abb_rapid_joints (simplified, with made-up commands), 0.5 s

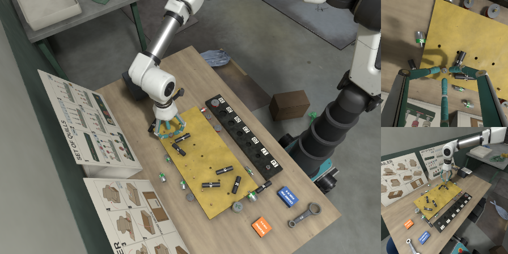R joints 89 51 -112 74 -85 68 127, 580 -334 59, 0 0 -100, 26 97 0, 27, tips 0 -20 200, 17 10 200, -17 10 200. Torso joints 435. Base. Camera 765 130 946, -25 -43 -87, -82 57 -4
MoveAbsJ [89.1,51.4,-112.0,74.4,-84.8,67.7,127.4], v10, fine, tool0;
g_MoveTo 26.6;
Set_thumb [0.0,-19.8,199.5];
Set_index [16.7,9.7,199.8];
Set_middle [-17.2,10.0,199.8];
Set_torso [434.9];
Set_base [0.0,0.0,0.0];

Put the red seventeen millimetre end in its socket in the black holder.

MoveAbsJ [86.9,50.6,-112.1,73.0,-85.1,65.6,127.1], v50, fine, tool0;
g_MoveTo 26.5;
Set_thumb [0.0,-20.1,199.5];
Set_index [16.7,9.8,199.8];
Set_middle [-17.5,10.0,199.8];
Set_base [-0.1,0.0,0.0];
